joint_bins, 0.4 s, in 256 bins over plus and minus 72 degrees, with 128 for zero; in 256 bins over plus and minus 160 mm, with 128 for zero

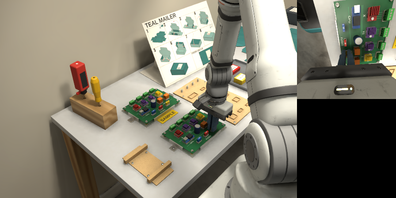R joints 41 42 128 -1 10 50, 363 -260 30, 0 0 -100, 100 0 0, 5. Torso joints 571. Base. Camera -37 409 715, 59 -55 -59, -70 -71 -4

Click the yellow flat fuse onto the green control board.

128 128 128 128 128 128 46 128 128 128 128
